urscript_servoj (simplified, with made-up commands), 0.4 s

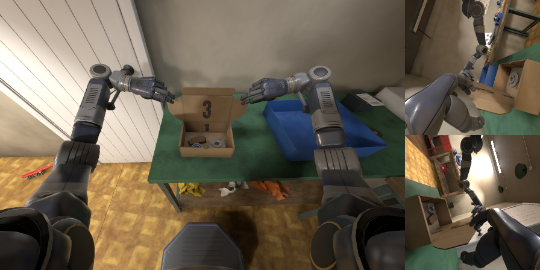R joints 37 70 -39 48 116 -103 -111, 581 -194 210, 35 65 -68, -50 74 45, 56, tips 15 11 124, 24 82 125, 6 83 126, -10 40 66, -22 39 59. L joints 31 71 -39 45 116 -101 -112, 591 151 209, 31 -67 -68, 53 71 -46, 57, tips 15 -11 124, 24 -83 125, 6 -83 125, -10 -40 66, -22 -39 60. Torso joints 496. Base. Head 0 50. Camera 111 0 553, 64 0 -77, 0 -100 0
right: servoj([0.6412, 1.2246, -0.6805, 0.8368, 2.0280, -1.7916, -1.9415])
right: rq_move(105)
right: set_thumb([0.015, 0.011, 0.124])
right: set_index([0.024, 0.082, 0.125])
right: set_middle([0.006, 0.083, 0.126])
right: set_ring([-0.010, 0.040, 0.066])
right: set_little([-0.022, 0.039, 0.059])
left: servoj([0.5422, 1.2420, -0.6867, 0.7915, 2.0245, -1.7630, -1.9557])
left: rq_move(104)
left: set_thumb([0.015, -0.011, 0.124])
left: set_index([0.024, -0.083, 0.125])
left: set_middle([0.006, -0.083, 0.125])
left: set_ring([-0.010, -0.040, 0.066])
left: set_little([-0.022, -0.039, 0.060])
set_torso([0.496])
set_base([0.000, 0.000, 0.0000])
set_head([-0.0006, 0.8723])

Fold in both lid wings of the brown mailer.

right: servoj([0.6506, 1.1301, -0.6959, 0.9258, 1.9899, -1.7070, -1.9112])
right: rq_move(104)
right: set_index([0.024, 0.083, 0.125])
right: set_middle([0.006, 0.083, 0.125])
right: set_ring([-0.010, 0.040, 0.067])
right: set_little([-0.021, 0.040, 0.058])
left: servoj([0.5475, 1.1691, -0.7307, 0.8544, 2.0202, -1.6783, -1.9429])
left: set_little([-0.021, -0.039, 0.060])
set_torso([0.495])
